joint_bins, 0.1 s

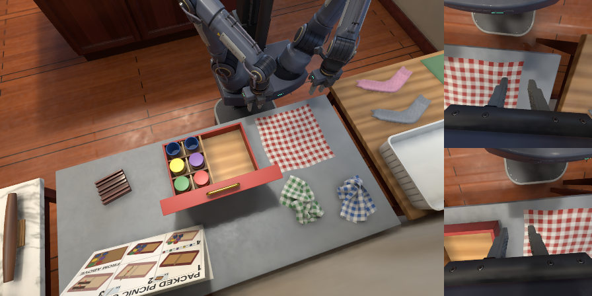R joints -59 2 -35 123 -19 65 34, 303 -151 925, 0 -1 -100, 0 100 -1, 34. L joints -31 5 -3 121 -19 65 39, 308 129 927, 0 0 -100, -1 100 0, 34. Torso joints 409. Base. Camera 759 -420 1730, -37 10 -93, 29 96 -2

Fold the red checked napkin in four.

129 138 130 131 133 117 129 78 129 135 127 133 126 116 131 80 128 128 128 128
